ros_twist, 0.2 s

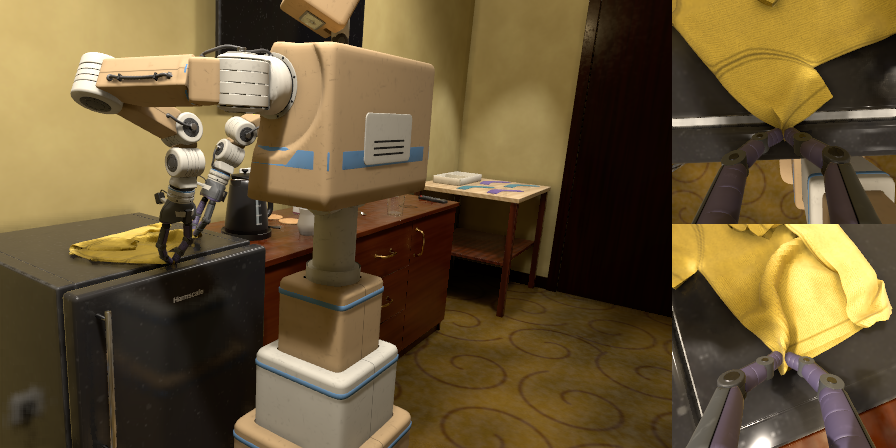R 475 2 874, 15 38 -91, 92 -38 0, 0, tips 0 -9 147, 0 6 148. L 331 194 864, 20 0 -98, -1 -100 0, 0, tips 0 8 147, 0 -8 147. Base. Camera -649 954 1232, 55 -81 -22, -82 -57 5

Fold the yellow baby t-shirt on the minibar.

right_twist: {linear: {x: -0.007, y: 0.007, z: 0.009}, angular: {x: 0.00, y: 0.01, z: -0.04}}
right_gripper: {position: 0.000}
right_thumb: {thumb_x: 0.000, thumb_y: 0.000, thumb_z: 0.000}
right_index: {index_x: 0.000, index_y: 0.000, index_z: 0.000}
left_twist: {linear: {x: 0.015, y: 0.004, z: 0.058}, angular: {x: -0.02, y: 0.01, z: 0.09}}
left_gripper: {position: 0.000}
left_thumb: {thumb_x: 0.000, thumb_y: 0.011, thumb_z: 0.008}
left_index: {index_x: 0.000, index_y: -0.015, index_z: 0.014}
cmd_vel: {linear: {x: 0.000, y: 0.000}, angular: {z: 0.00}}
